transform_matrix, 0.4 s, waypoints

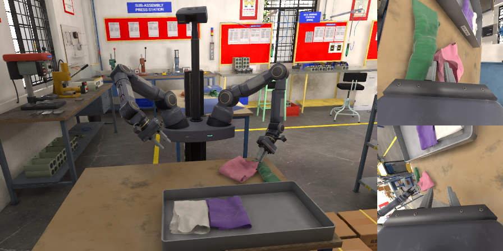R 517 -211 225, 7 66 -75, -8 -74 -67, 35. L 413 291 62, 52 -60 -61, 5 -69 72, 18. Base. Camera 1575 -180 665, -95 7 -32, 9 100 -3
right matrix: 0.995 -0.075 0.068 0.517 -0.101 -0.741 0.663 -0.211 0.001 -0.667 -0.745 0.225; gripper: 0.035
left matrix: 0.853 0.049 0.520 0.413 0.407 -0.687 -0.602 0.291 0.328 0.725 -0.606 0.062; gripper: 0.018
base: 0.000 0.000 0.000

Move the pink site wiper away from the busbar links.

right matrix: 0.995 -0.075 0.068 0.516 -0.101 -0.741 0.663 -0.211 0.001 -0.667 -0.745 0.225
left matrix: 0.853 0.049 0.520 0.425 0.407 -0.687 -0.602 0.278 0.328 0.725 -0.606 0.048
